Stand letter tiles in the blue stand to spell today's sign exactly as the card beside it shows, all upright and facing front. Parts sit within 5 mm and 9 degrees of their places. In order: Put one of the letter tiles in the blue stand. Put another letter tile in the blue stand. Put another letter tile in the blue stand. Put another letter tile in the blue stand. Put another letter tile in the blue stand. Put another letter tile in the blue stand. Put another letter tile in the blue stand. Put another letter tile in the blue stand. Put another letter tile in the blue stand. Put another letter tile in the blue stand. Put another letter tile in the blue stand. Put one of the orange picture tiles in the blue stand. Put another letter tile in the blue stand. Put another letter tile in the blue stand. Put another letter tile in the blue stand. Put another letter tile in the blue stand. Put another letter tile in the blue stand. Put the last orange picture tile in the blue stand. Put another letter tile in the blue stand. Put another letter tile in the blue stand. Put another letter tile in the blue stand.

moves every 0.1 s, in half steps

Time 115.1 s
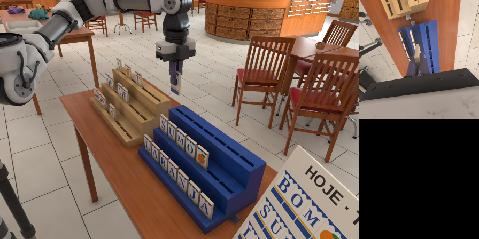C532 R498575425500600501583499555007e420527470

R556502396
R556500396
R557498394
R557502394
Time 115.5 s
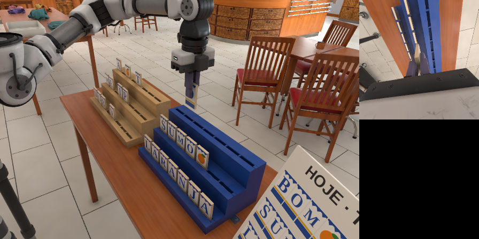C532 R509575403500600500583500556007e439527460

R557506394
R556516396
R551530402
R538560425
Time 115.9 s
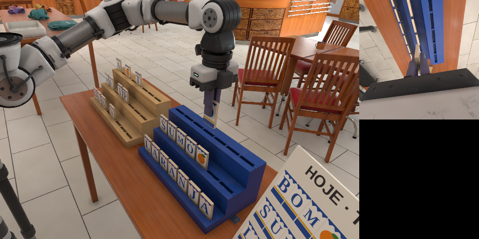C532 R520579382500600500583500556007e456528445

R527588451
R514606478
R505608494
R500590500
